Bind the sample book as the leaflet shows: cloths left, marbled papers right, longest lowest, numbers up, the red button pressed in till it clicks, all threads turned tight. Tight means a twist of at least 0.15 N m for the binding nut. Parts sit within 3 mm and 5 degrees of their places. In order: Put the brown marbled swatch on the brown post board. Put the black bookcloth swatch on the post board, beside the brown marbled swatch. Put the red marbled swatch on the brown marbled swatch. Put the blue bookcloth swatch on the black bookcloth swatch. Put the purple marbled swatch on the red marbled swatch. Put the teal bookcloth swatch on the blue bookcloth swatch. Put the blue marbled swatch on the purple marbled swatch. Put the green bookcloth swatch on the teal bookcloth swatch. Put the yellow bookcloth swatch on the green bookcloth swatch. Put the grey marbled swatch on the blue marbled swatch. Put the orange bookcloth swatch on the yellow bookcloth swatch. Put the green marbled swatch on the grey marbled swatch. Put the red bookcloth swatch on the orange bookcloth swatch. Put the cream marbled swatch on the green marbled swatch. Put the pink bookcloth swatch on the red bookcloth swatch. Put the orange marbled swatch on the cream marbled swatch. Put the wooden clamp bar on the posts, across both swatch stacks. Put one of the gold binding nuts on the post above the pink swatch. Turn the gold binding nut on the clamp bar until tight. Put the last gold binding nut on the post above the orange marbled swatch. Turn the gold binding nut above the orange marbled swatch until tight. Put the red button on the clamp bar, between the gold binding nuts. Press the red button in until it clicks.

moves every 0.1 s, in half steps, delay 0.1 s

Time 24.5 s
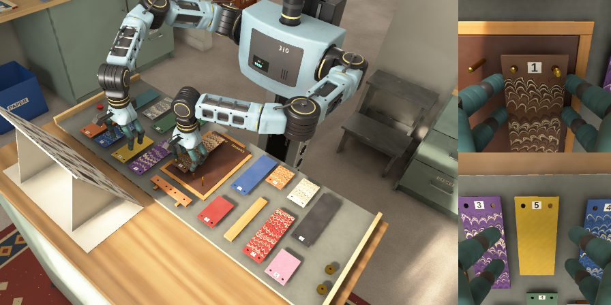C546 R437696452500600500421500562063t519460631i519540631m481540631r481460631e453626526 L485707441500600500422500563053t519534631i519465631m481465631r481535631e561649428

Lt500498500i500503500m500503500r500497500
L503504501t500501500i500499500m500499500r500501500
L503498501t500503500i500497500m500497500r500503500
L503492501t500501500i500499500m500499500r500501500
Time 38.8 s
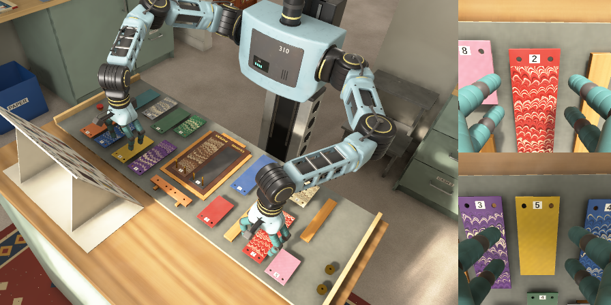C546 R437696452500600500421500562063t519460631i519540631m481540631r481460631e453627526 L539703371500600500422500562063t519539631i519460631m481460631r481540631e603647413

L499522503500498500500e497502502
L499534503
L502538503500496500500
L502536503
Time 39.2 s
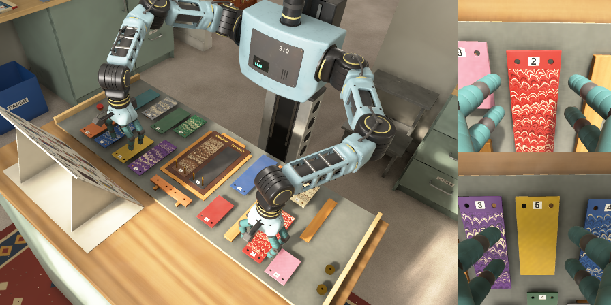C546 R437696452500600500421500562063t519460631i519540631m481540631r481460631e453626526 L538706371500600500421500562063t519539631i519460631m481460631r481540631e603648413

L503528505t500495500i500505500m500505500r500495500
L502516503
L501508502t500495500i500505500m500505500r500495500
Lt500499500i500501500m500501500r500499500
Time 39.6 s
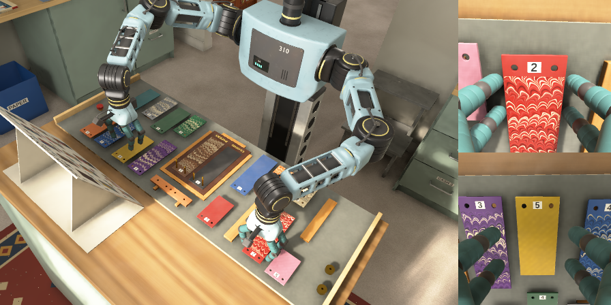C546 R437696452500600500421500562063t519460631i519540631m481540631r481460631e453626526 L539711371501600500421500561057t519536631i519463631m481463631r481537631e603650413

Lt500496500i500506500m500506500r500494500
Lt500493500i500511499m500511499r500489499
L499496503t500491499i500514498m500514498r500486498
L499478503
L498452504
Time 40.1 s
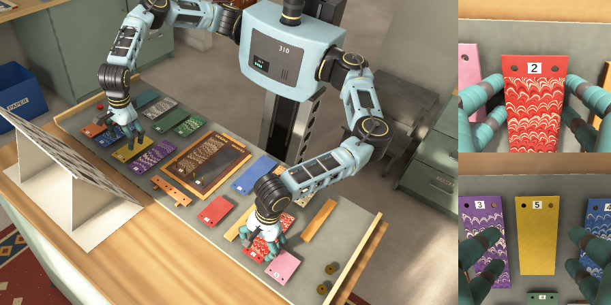C546 R437696452500600500421500562063t519460631i519540631m481540631r481460631e453627526 L538711371501600500421500561053t519534631i519465631m481465631r481534631e603650413

L489424519
L474412541
L453430571500502500500
L434460593
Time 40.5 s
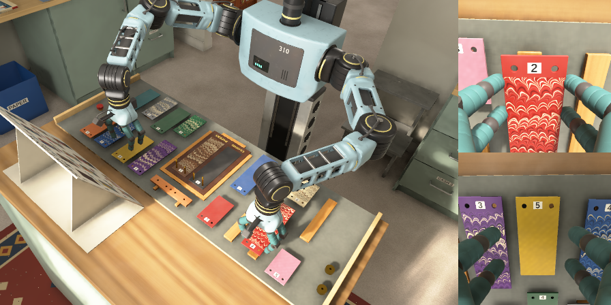C546 R437696452500600500421500562063t519460631i519540631m481540631r481460631e453626526 L537701373500600500421500561053t519534631i519465631m481465631r481534631e603646413

L424486610
L420496615
L419498618
L419498618
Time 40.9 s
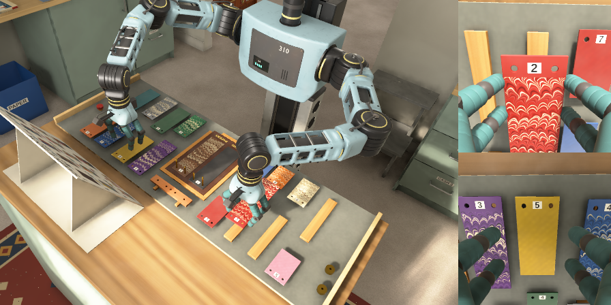C546 R437696452500600500421500562063t519460631i519540631m481540631r481460631e453627526 L525697390500600500421501561053t519534631i519465631m481465631r481534631e598644413

L419498618
L420498615
L420500615
L420500615e419492527
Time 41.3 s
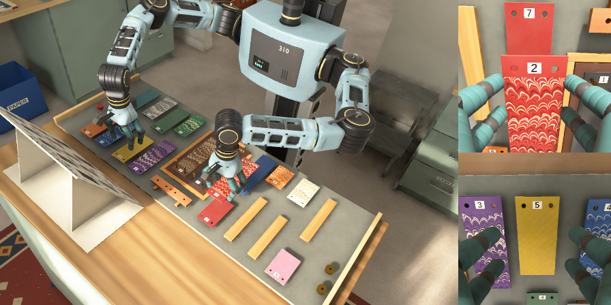C546 R437696452500600500421500562063t519460631i519540631m481540631r481460631e453626526 L512696409501600500421501562053t519534631i519465631m481465631r481534631e588645415

L423500613e417496530
L427498608e422498534
L435498598501502502500e426498537
L443504585
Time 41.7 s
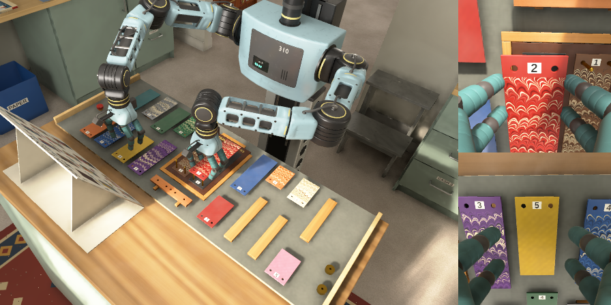C546 R437696452500600500421500562063t519460631i519540631m481540631r481460631e453626526 L498696428501600500421501561053t519534631i519465631m481465631r481534631e574644420

L454508568
L464510555
L475512538
L483512525
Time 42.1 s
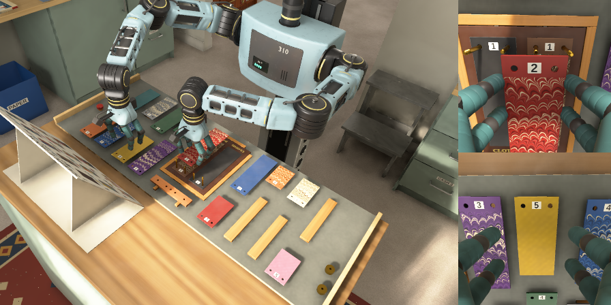C546 R437696452500600500421500562063t519460631i519540631m481540631r481460631e453627526 L489698441501600500422500562053t519534631i519465631m481465631r481534631e565644425

L493508514
hold
hold
hold
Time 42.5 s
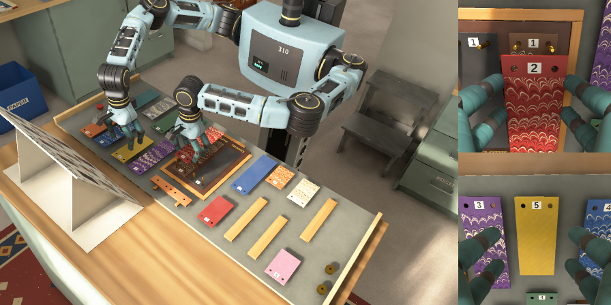C546 R437696452500600500421500562063t519460631i519540631m481540631r481460631e453627526 L487699444500600500422500562053t519534631i519465631m481465631r481534631e562645427

hold
hold
L504500499
L506500498
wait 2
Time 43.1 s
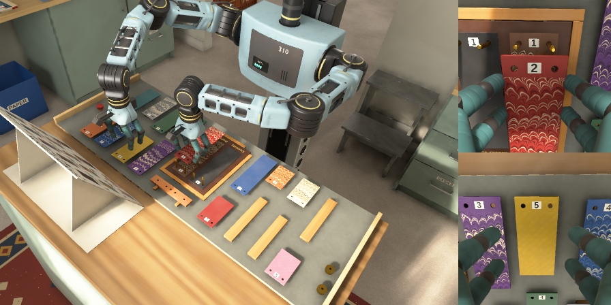C546 R437696452500600500421500562063t519460631i519540631m481540631r481460631e453627526 L487699444500600500422500562053t519534631i519465631m481465631r481534631e562645427

hold
hold
L495498492
L490498485
L488502482
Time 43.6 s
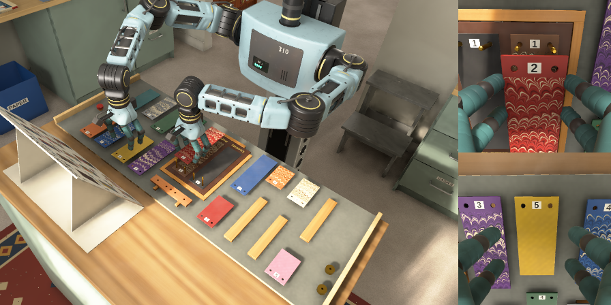C546 R437696452500600500421500562063t519460631i519540631m481540631r481460631e453627526 L487699443500600500422500562053t519534631i519465631m481465631r481534631e562645427

L491504487
L496506493
L499506498
L503510501
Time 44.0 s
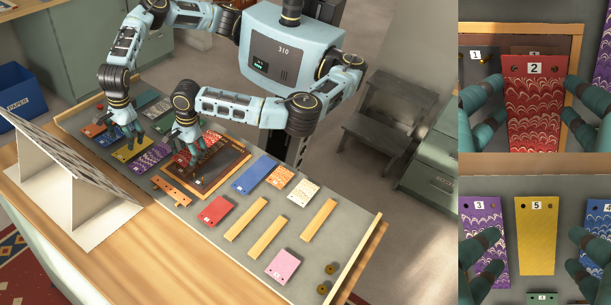C546 R437696452500600500421500562063t519460631i519540631m481540631r481460631e453627526 L485700441500600500422500562053t519534631i519465631m481465631r481534631e561645428

L503512501
L503510501
L503506501
hold
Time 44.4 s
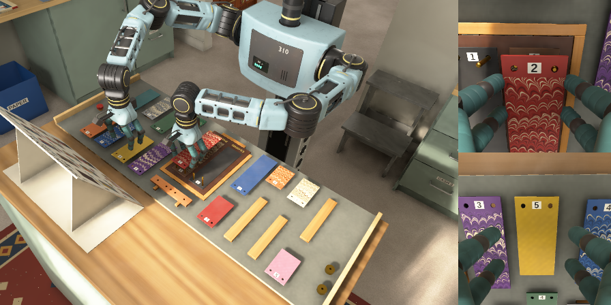C546 R437696452500600500421500562063t519460631i519540631m481540631r481460631e453627526 L485702441500600500422500562053t519534631i519465631m481465631r481534631e561646428

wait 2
L504500502
L504502502
L504508502
L503514501
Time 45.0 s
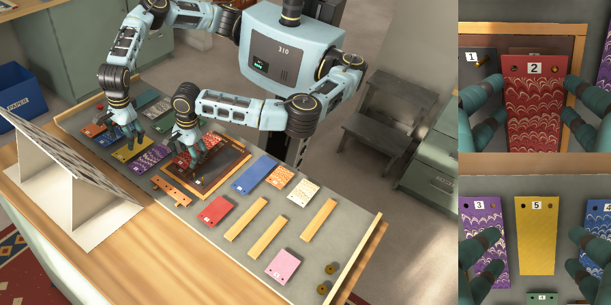C546 R437696452500600500421500562063t519460631i519540631m481540631r481460631e453627526 L485703441500600500422500562053t519534631i519465631m481465631r481534631e561646428

L503522501
L503528501
L504528502
L503524501t500494499i500510499m500510499r500491499
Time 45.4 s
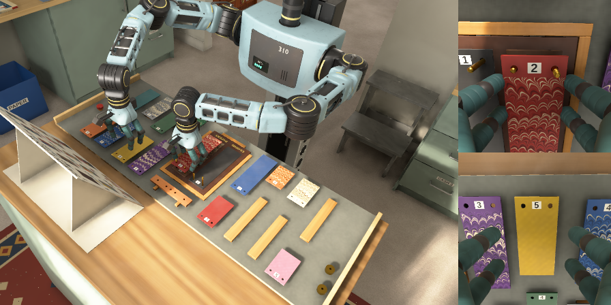C546 R437696452500600500421500562063t519460631i519540631m481540631r481460631e453627526 L485707441500600500422500562053t519534631i519465631m481465631r481534631e561648428

Lt500498500i500503500m500503500r500497500
L503504501t500501500i500499500m500499500r500501500
L503496501t500503500i500497500m500497500r500503500
L503492501t500501500i500499500m500499500r500501500
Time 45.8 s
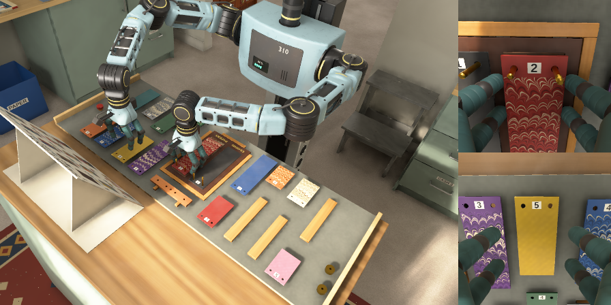C546 R437696452500600500421500562063t519460631i519540631m481540631r481460631e453627526 L485709441500600500422500562056t519536631i519463631m481463631r481536631e561649428

L503474501t500502500i500498500m500498500r500502500
L507456500t500503500i500497500m500497500r500503500
L523434495
L546424486t500502500
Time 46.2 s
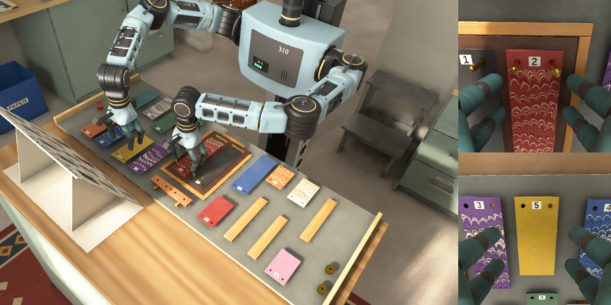C546 R437696452500600500421500562063t519460631i519540631m481540631r481460631e453627526 L485705441500600500422500562061t519538631i519461631m481461631r481538631e561648428

L577440476
L604468465r500501500
L621492459
L627500457
